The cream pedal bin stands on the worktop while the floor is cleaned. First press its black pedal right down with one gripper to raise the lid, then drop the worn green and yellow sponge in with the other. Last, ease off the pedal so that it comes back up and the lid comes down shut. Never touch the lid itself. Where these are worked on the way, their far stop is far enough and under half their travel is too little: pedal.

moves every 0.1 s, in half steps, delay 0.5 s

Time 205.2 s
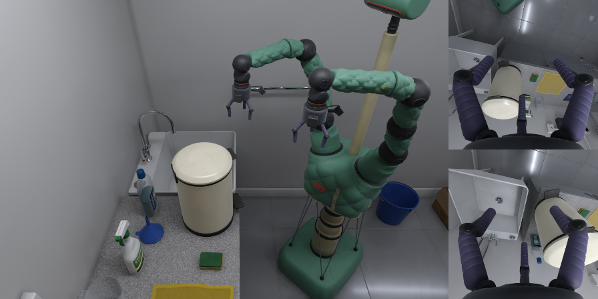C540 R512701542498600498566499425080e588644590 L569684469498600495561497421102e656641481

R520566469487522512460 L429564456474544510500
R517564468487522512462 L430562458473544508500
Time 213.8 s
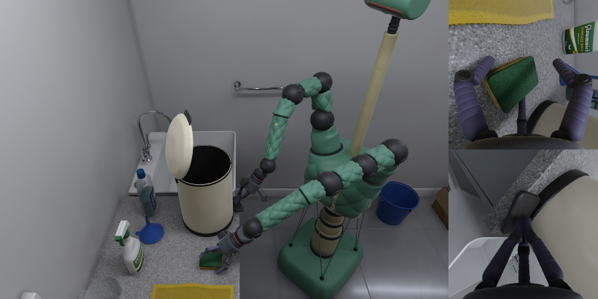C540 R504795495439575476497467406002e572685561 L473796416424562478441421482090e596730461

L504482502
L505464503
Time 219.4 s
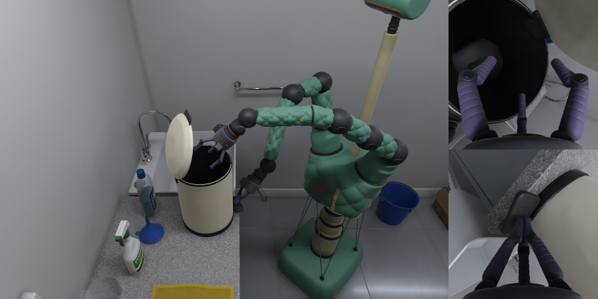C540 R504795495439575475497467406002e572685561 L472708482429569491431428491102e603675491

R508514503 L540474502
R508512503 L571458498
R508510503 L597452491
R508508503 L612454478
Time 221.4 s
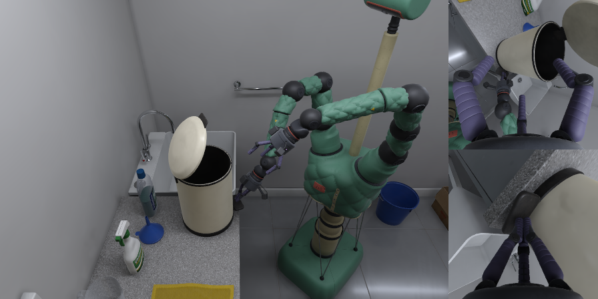C540 R505791496440576476497468405002e573681562 L526697461428569491431428491102e656642477

R503488500
R503486500
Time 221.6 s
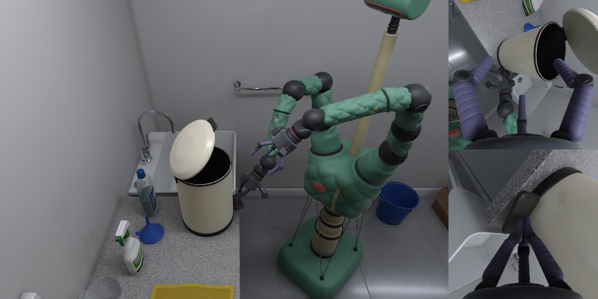C540 R505790496440577476497468405002e573680562 L527697460428569491431428491102e657642477

R503486500
R503484500
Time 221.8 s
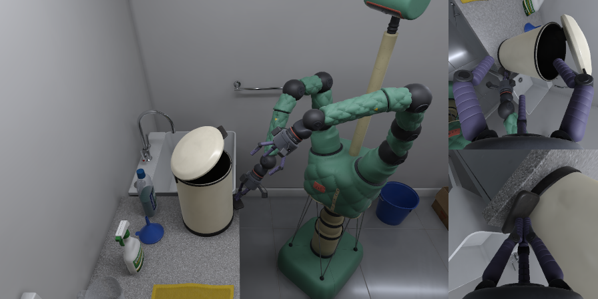C540 R505789496440576476497468405002e573680562 L527697460429569491431428491102e657642477

R504478502
R514470506
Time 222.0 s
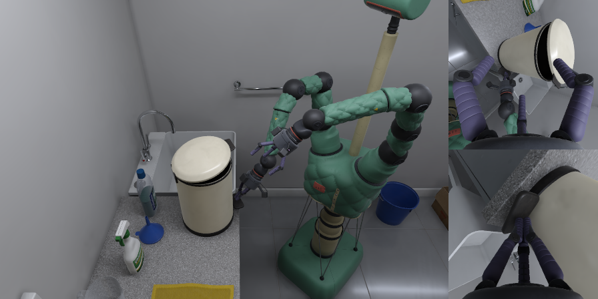C540 R505788496440576476497468405002e573679563 L527697460429569491431428491102e657642477

R524462508
R536460513
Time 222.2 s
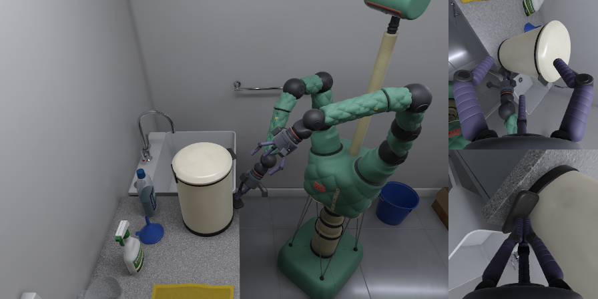C540 R505788496440577476497468405002e574679563 L527697460429569491431428491102e657642477

R540462515
R532474512
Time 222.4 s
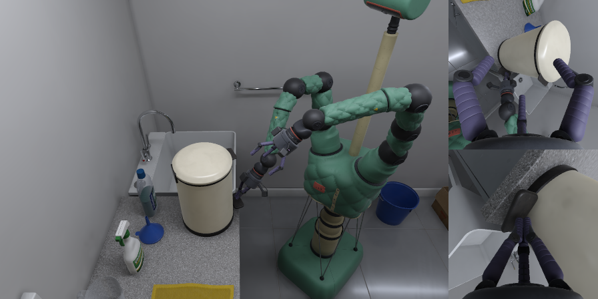C540 R505786496440576476497468405002e574678563 L527697460429569491431428491102e657642477

R519484507
hold
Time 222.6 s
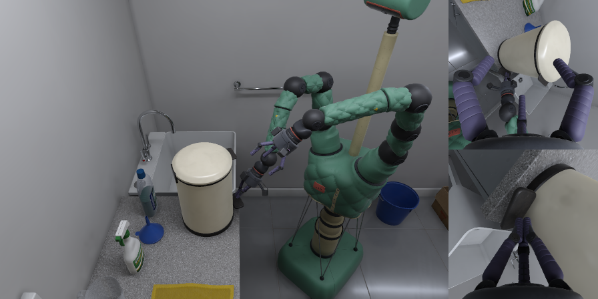C540 R507784496440576476497468405002e575676565 L527697460429569491431428491102e657642477

hold
hold
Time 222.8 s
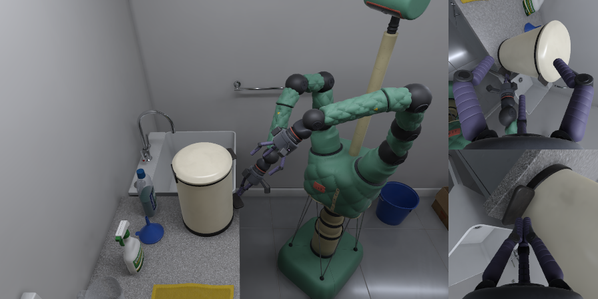C540 R509782497440576476497468405002e576675565 L527697460429569491431428491102e657642477

hold
hold
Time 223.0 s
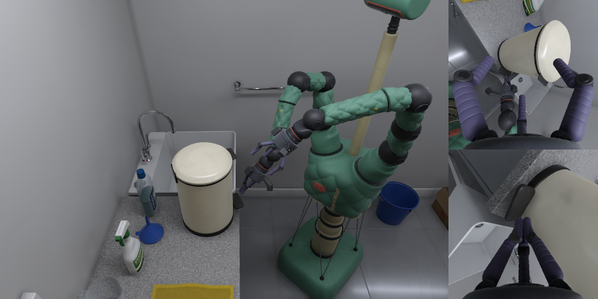C540 R512780498440576476497468405002e579672568 L528697460429569491431428491102e657642477

hold
hold
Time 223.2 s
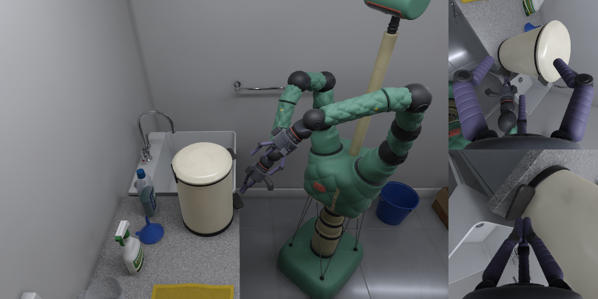C540 R512779498440576476497468405002e579672568 L527697460429569491431428491102e657642477

L504496502
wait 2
R521480511500500500540
R539464519500500500540
R559446530500500500540
R569436535500500500540
R570436537500500500540
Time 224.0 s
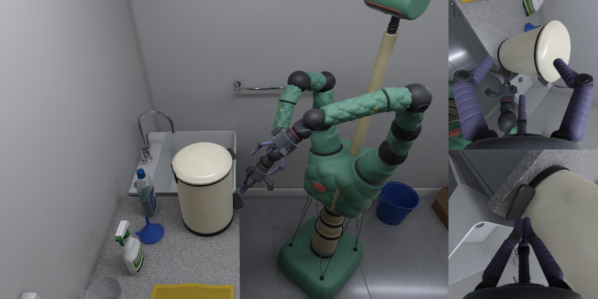C540 R512779498440576476497468405002e579672568 L528697460429569491431428491102e657642477

R562442533500500500540
R548456527500500500540 L503498500
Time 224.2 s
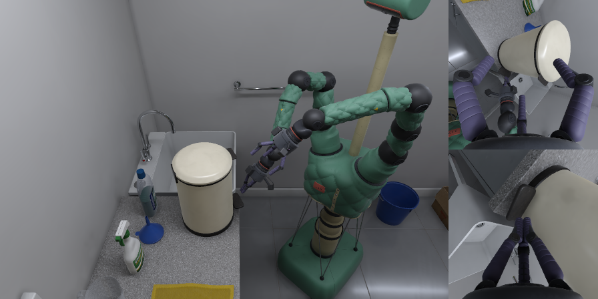C540 R514778499440577476497468405002e581671570 L527697460429570491431428491102e657642477

R536468519501500499540e517476525
R521480511501500499540
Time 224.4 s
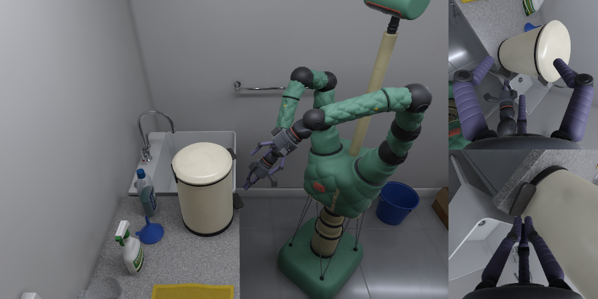C540 R519773502440576476497468405022e585667574 L528697460429569491431428491102e657642477

R512488505501500499540
R507494502500500500525
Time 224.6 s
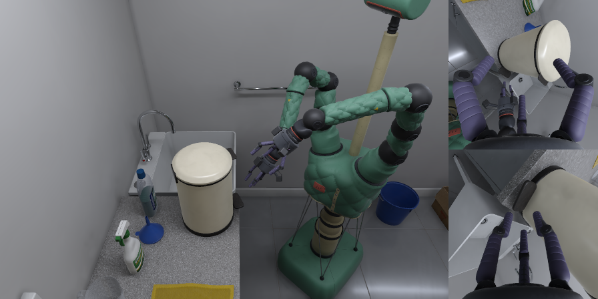C540 R524768505440576476497468405042e589664579 L528697460429569491431428491102e657642477

R504496502
hold
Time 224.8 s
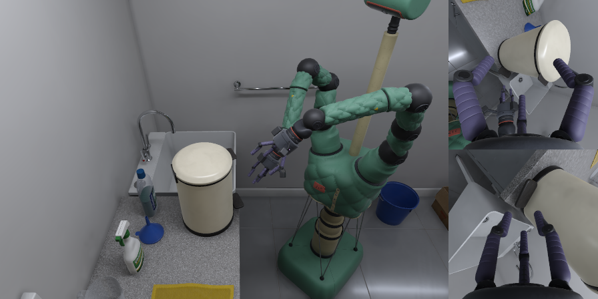C540 R527765507440576476497468405058e592662582 L528697460429569491431428491102e657642477

hold
hold
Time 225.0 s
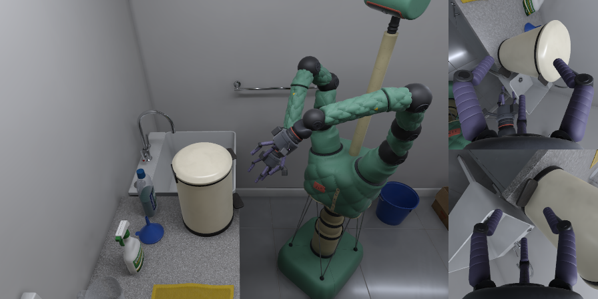C540 R528765507440577476497468405096e592661582 L528697460429569491431428491102e657642477

hold
hold
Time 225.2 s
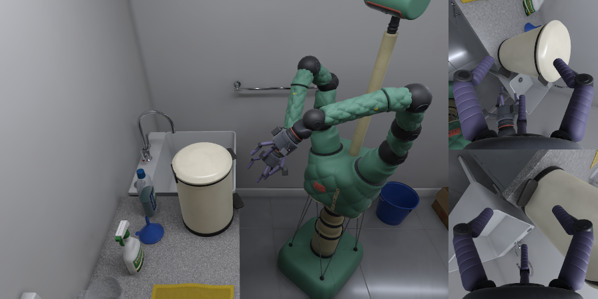C540 R528765507440577476497468405102e592661583 L528697460429569491431428491102e657642477

hold
hold
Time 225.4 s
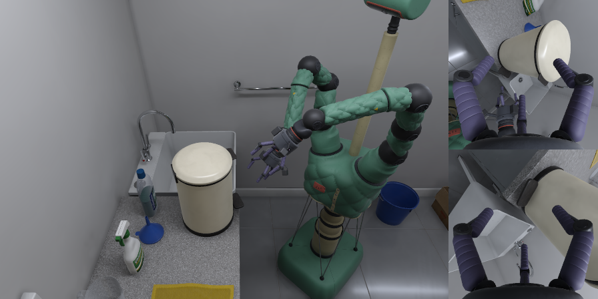C540 R528765507440577476497468405102e592661583 L528697460429569491431428491102e657642477

hold
hold
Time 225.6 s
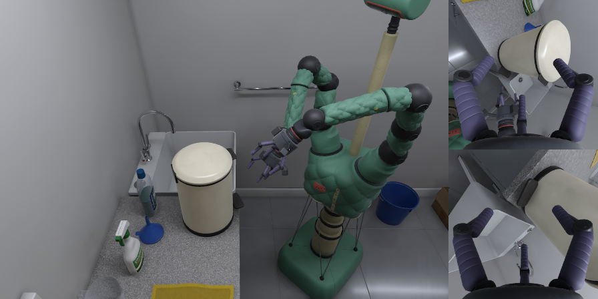C540 R528765507440577476497468405102e592661583 L528697460429569491431428491102e657642477

hold
hold
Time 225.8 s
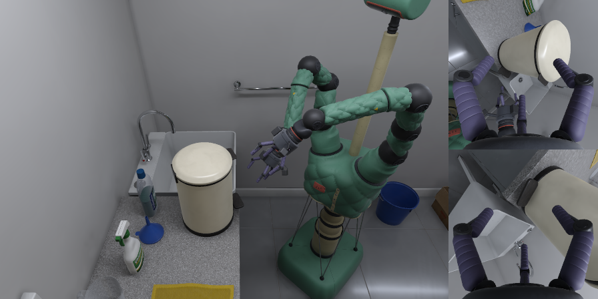C540 R528764507440577476497468405102e592661583 L528697460429569491431428491102e657642477

hold
hold
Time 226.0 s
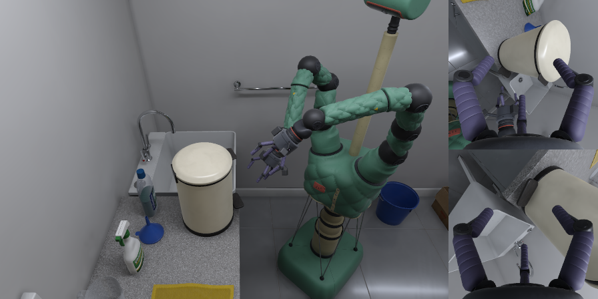C540 R528764507440577476497468405102e592661583 L528697460429569491431428491102e657642477

done
